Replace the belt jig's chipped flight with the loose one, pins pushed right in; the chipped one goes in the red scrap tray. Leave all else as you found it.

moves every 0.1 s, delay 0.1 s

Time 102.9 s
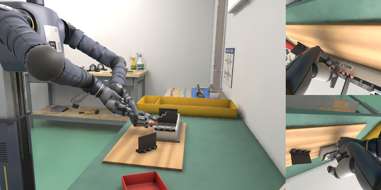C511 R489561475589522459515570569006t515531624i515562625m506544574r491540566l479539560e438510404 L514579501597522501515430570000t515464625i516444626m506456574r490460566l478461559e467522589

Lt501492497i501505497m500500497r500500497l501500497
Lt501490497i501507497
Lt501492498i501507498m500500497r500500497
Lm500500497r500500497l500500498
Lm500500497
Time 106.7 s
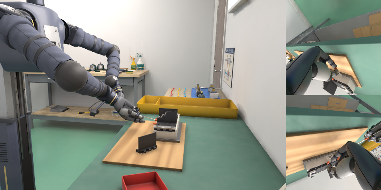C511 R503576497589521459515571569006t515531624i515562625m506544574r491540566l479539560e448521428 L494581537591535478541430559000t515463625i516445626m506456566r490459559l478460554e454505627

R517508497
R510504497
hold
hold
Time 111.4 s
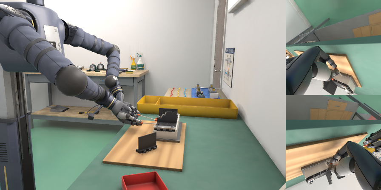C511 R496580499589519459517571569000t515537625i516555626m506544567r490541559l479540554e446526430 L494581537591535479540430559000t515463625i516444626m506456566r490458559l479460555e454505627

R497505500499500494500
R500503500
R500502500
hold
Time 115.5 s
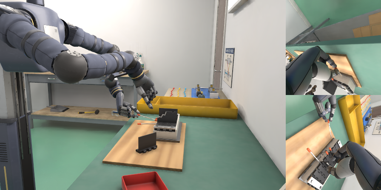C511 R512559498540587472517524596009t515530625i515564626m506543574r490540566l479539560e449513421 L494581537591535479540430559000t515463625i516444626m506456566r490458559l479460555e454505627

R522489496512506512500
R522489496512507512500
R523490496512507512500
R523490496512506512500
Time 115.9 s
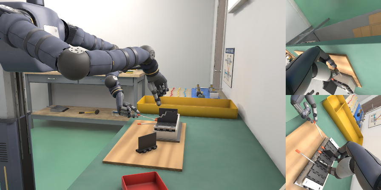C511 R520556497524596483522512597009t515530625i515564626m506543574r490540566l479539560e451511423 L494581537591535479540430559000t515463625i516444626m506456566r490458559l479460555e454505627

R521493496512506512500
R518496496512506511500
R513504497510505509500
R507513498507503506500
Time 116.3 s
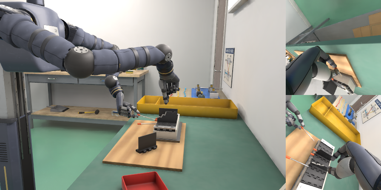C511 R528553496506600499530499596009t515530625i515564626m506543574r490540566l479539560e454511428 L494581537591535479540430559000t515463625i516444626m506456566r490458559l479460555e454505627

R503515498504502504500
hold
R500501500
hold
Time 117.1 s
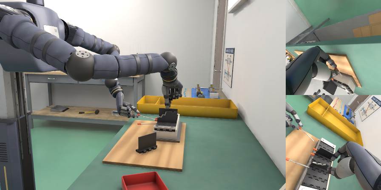C511 R529562495501600504532496595009t515530625i515564626m506543574r490540566l479539560e454514432 L494581537591535479540430559000t515463625i516444626m506456566r490458559l479460555e454505627

R501517500
R500514500
R499514500
R500508500
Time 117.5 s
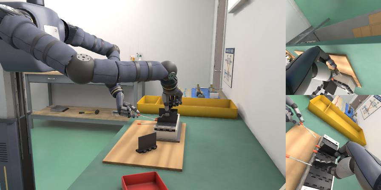C511 R529568495501600504532496595009t515530625i515564626m506543574r490540566l479539560e454516434 L494581537591535479540430559000t515463625i516444626m506456566r490458559l479460555e454505627

hold
hold
hold
Rt501507500i501493500
hold
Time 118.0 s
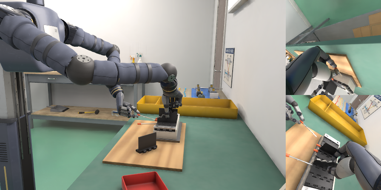C511 R529569495501600504532496595007t515531625i515563626m506543574r490540566l479539560e454517434 L494581537591535479540430559000t515463625i516444626m506456566r490458559l479460555e454505627

Rt500507499i501493499
Rt500506499i501493499
Rt500505500
Rt500504500i500496500
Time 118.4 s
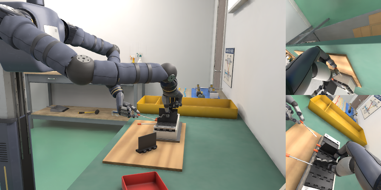C511 R529569495501600504532496595000t515538624i516555625m506543574r490540566l479539560e454517434 L494581537591535479540430559000t515463625i516444626m506456566r490458559l479460555e454505627

Rt500502499i500498499
Rt501506497i501494497m500500498r500500498l500500498
Rt501508497i502492497m500500497r500500497l500500497
Ri501493497m500500497l501500497
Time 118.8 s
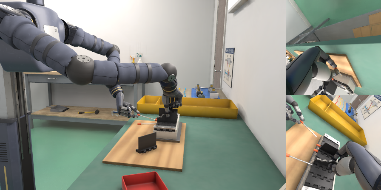C511 R529569495501600504532496595000t515539624i517553625m506543573r490540564l479539558e454517434 L494581537591535479540430559000t515463625i516444626m506456566r490458559l479460555e454505627

R499500500i501492498m500500497r500500497l501500497
Rm500500497r500500497
Rm500500497l500500498
Rm500500497r500500497l500500498
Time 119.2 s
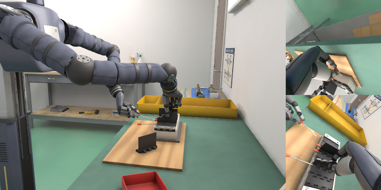C511 R529569495501600504532496595000t515539624i516553626m506543568r491540560l479539555e454517434 L494581537591535479540430559000t515463625i516444626m506456566r490458559l479460555e454505627

hold
R500497500t501508497i501493497m500500497r500501497l500501498
R500491500
R500484499m500500497l500501498
R500479498m500501498r499501499
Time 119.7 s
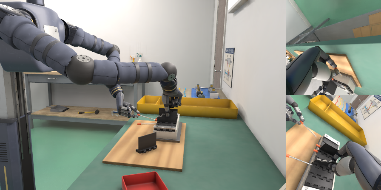C511 R529567495501600504532496595000t515539624i516553625m506544565r491541557l479540553e454516433 L494581537591535479540430559000t515463625i516444626m506456566r490458559l479460555e454505627

R497482488500502500500
R493489471500504500500
R490497455500506500500m500501499r500501499l500501499
R489500447500507500500e478499461
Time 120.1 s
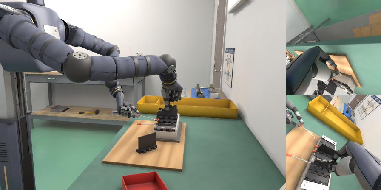C511 R527561487502600504536496593000t515539624i516553625m506545564r490541557l479541551e450515423 L494581537591535479540430559000t515463625i516444626m506456566r490458559l479460555e454505627

R489502444500508500500e476498462
R489501444500507500500e474498465
R488501445500507501500e474498469
R488501445500507501500e474496471
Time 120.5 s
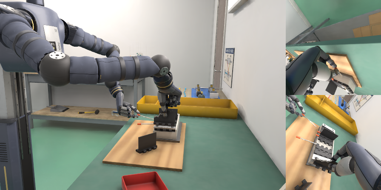C511 R523561464503600504546496589000t515539624i516553625m506545563r490542556l478541551e439514408 L494581537591535479540430559000t515463625i516444626m506456566r490458559l479460555e454505627

R488502445500507500500
R488502445500507500500
R489501445500508500500
R489501444500508500500
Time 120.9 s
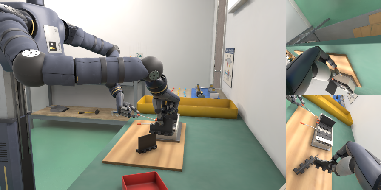C511 R518562443503600504554496584000t515539624i516553625m506545563r490542556l478541551e430513400 L494581537591535479540430559000t515463625i516444626m506456566r490458559l479460555e454505627

R489501445500507500500
R488502445500507501500
R488502445500507501500e483491487
R489501445500508500500
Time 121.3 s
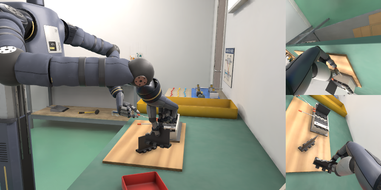C511 R513562419503600503563495578000t515539624i516553625m506545563r490542556l478541551e421511393 L494581537591535479540430559000t515463625i516444626m506456566r490458559l479460555e454505627

R489501445500508500500
R488502445500507500500
R488502447500507500500
R490502450499507500500
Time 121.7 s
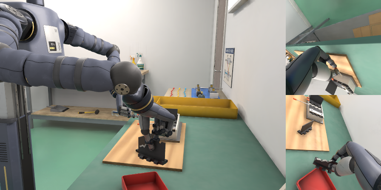C511 R508563396503600504571495570000t515539624i516553625m506545563r490542556l478541551e415508389 L494581537591535479540430559000t515463625i516444626m506456566r490458559l479460555e454505627

R492508462499505500500
R496516479
R499516494
R500509500
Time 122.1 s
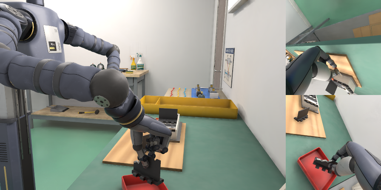C511 R505567380504600503576495565000t515539624i516553625m506545563r490542556l478541551e415508389 L494581537591535479540430559000t515463625i516444626m506456566r490458559l479460555e454505627

hold
hold
R500499500500501500500
hold
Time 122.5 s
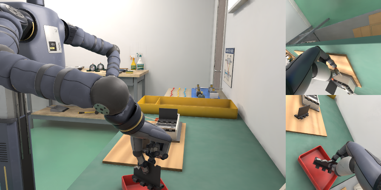C511 R505569380504600503576495565000t515539624i516553625m506545563r490542556l478541551e415509389 L494581537591535479540430559000t515463625i516444626m506456566r490458559l479460555e454505627

R500500500
R501504501501500500500
R502512503502499500500
R503517503503499500500
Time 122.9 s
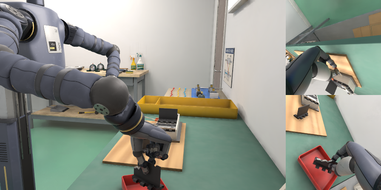C511 R505570380504600503577495564000t515539624i516553625m506545563r490542556l478541551e416510390 L494581537591535479540430559000t515463625i516444626m506456566r490458559l479460555e454505627

R502519502
R501517501
R500517500
R500512500
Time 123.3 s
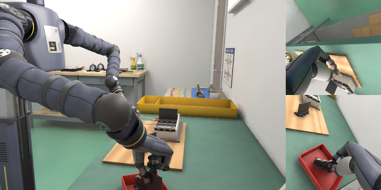C511 R506578381503600506576493565000t515539624i516553625m506545563r490542556l478541551e420514394 L494581537591535479540430559000t515463625i516444626m506456566r490458559l479460555e454505627

R500506500
R500501500
hold
hold
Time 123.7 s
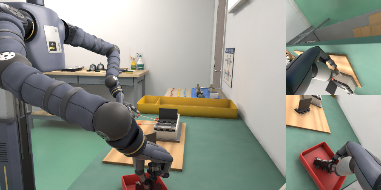C511 R506581381504600506576493565000t515539624i516553625m506545563r490542556l478541551e421514395 L494581537591535479540430559000t515463625i516444626m506456566r490458559l479460555e454505627

Rt501504499i501497499
Rt499500500i500499500
Rt500498500i500501500
Rt500497500i499503500
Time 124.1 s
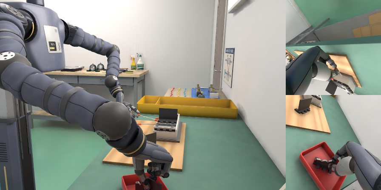C511 R506581380503600506576493565000t515538624i516554626m506545563r490542556l478541551e421514395 L494581537591535479540430559000t515463625i516444626m506456566r490458559l479460555e454505627

Rt500497500i499504500
Rt500494500i499508500m500500502r500499502l500499501
Ri499507500m500498507r500498506l501498505
Rm500499504r500500505l500499504
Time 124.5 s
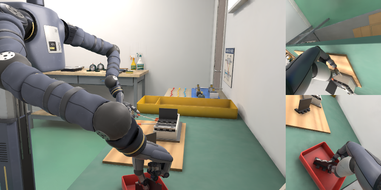C511 R506580380503600506576493565004t515533624i516559625m507545564r490541557l478541551e421514395 L494581537591535479540430559000t515463625i516444626m506456566r490458559l479460555e454505627

Rt500498500m500499506r500499503l500499503
Ri500501500m500500505r500500502l500499504
Ri500501500r500500502l501499504
Rr500500502
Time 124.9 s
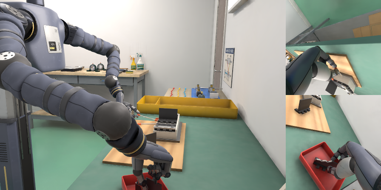C511 R506580380503600506576493565008t515531624i515563625m507544572r490540562l478539557e421514395 L494581537591535479540430559000t515463625i516444626m506456566r490458559l479460555e454505627

R500492500m500500502r500500502
R500479500r500500502l500500501e492488490
R499468504500498500500r500500502
R499465510500494500500
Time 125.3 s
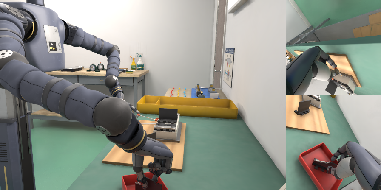C511 R506575381503600506576494565008t515531624i515563625m507544574r490541565l479539559e418510391 L494581537591535479540430559000t515463625i516444626m506456566r490458559l479460555e454505627

R500471519500489500500
R500484527500485500500
R501495532500482500500
R501498533500481500500
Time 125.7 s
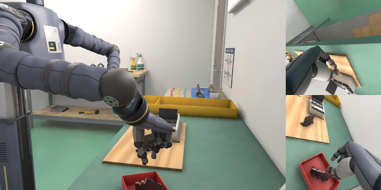C511 R506565390503600506563494577008t515531624i515563625m507544574r490540565l479539559e419509391 L494581537591535479540430559000t515463625i516444626m506456566r490458559l479460555e454505627

R500498532500481500500
R499499532500482500500
R500499532500482500500
R500498533500481500500
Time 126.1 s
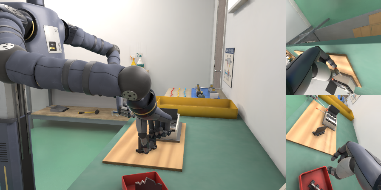C511 R506565403501600506540494591008t515531624i515563625m507544574r490540565l479539560e424510394 L494581537591535479540430559000t515463625i516444626m506456566r490458559l479460555e454505627

R500498533500481500500
R500498532500482500500
R501498532500482500500e516498511
R500498532500481500500
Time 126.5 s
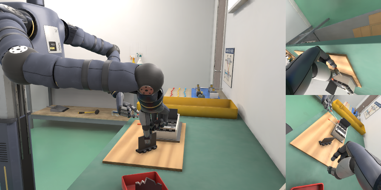C511 R506564417500600506514494599008t515531624i515563625m507544574r490540565l479539559e430510398 L494581537591535479540430559000t515463625i516444626m506456566r490458559l479460555e454505627

R500498532500481500500
R500499533499482500500
R500498533499482500500
R500498532500481500500
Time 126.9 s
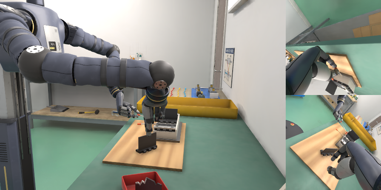C511 R506563431499600505486495599008t515531624i515563625m507544574r490540565l479539560e437511404 L494581537591535479540430559000t515463625i516444626m506456566r490458559l479460555e454505627

R500499532500481500500
R500498532500482500500
R500500531500483500500
R500503529500484500500
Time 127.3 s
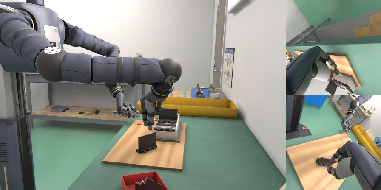C511 R506562443498600504463495593008t515531624i515563625m507544574r490540565l479539560e443511411 L494581537591535479540430559000t515463625i516444626m506456566r490458559l479460555e454505627

R500509522500488500500
R500516511500493500500
R499517502
R499509499
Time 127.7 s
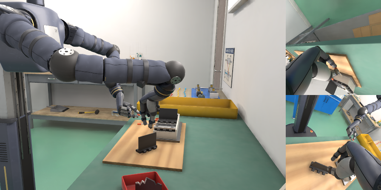C511 R506566452497600503447496584008t515531624i515563625m507544574r490540565l479539560e448512418 L494581537591535479540430559000t515463625i516444626m506456566r490458559l479460555e454505627

R500502500
hold
hold
hold
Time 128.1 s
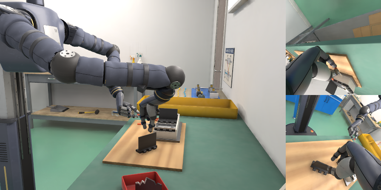C511 R506569452497600504446495584008t515531624i515563625m507544574r490540565l479539560e448513419 L494581537591535479540430559000t515463625i516444626m506456566r490458559l479460555e454505627

R500508500
R501517499500501499500
R500520500e501503503
R500517500e501502504
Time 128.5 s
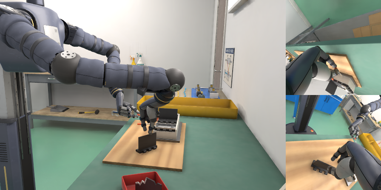C511 R506572452498600504447496585008t515531624i515563625m507544574r490540565l479539560e448514420 L494581537591535479540430559000t515463625i516444626m506456566r490458559l479460555e454505627

R500514500
R499513500
R500508500
hold
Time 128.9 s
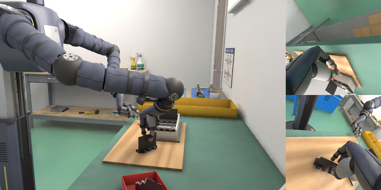C511 R506579452498600504447496585008t515531624i515563625m507544574r490540565l479539560e448515422 L494581537591535479540430559000t515463625i516444626m506456566r490458559l479460555e454505627

hold
hold
Rt500504500i500495500
hold
Rt500504500i500495500
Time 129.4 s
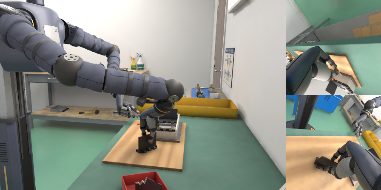C511 R506579452498600504447496585004t515533624i516560626m507544574r490540566l479539560e448516422 L494581537591535479540430559000t515463625i516444626m506456566r490458559l479460555e454505627

Rt500504500i501495500
Rt500504500i501495500
Rt500504500i501495500
Rt500504500i500495500
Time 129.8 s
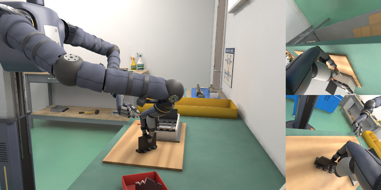C511 R506579452498600504447496585000t515537624i517554626m507544574r490540566l479539560e448516422 L494581537591535479540430559000t515463625i516444626m506456566r490458559l479460555e454505627

Rt500504500
Rt500503499i500496499
Rt501507497i501492497m500500497r500500498l500501498
Rt501508496i502491496r500500497l501500497
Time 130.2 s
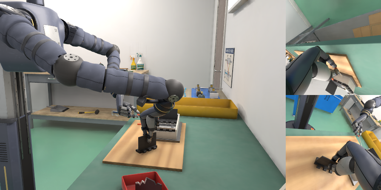C511 R506579452498600504447496585000t515538624i516553626m507544574r490541565l478539559e448516422 L494581537591535479540430559000t515463625i516444626m506456566r490458559l479460555e454505627

Rt501510497i502490497m500500497l501501497
Rm500500497r500500497l501501497
Rm500500497r500500497
Rm500500497l500500498
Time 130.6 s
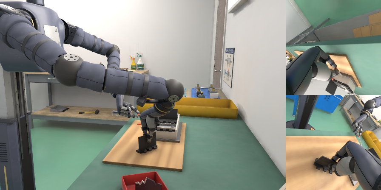C511 R506579452498600504447496585000t515539624i517552626m507544569r490541561l479540555e448516422 L494581537591535479540430559000t515463625i516444626m506456566r490458559l479460555e454505627

R500492500i501492497m500500497r500500497l500500498
R500477500
R501464502500501500500m500500497r500501497l500501498
R503457506500503500500
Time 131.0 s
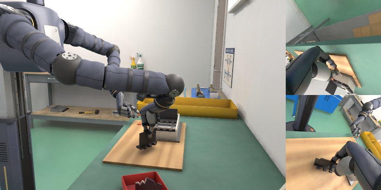C511 R507571452498600504448496585000t515537625i517550625m507544566r490541558l479540553e448513419 L494581537591535479540430559000t515463625i516444626m506456566r490458559l479460555e454505627

R506464514500508500500i501494498m500500497l500501498
R512479524500514501500m500501498r499501499
R515493531501518501500e504500505
R517498533501520500500
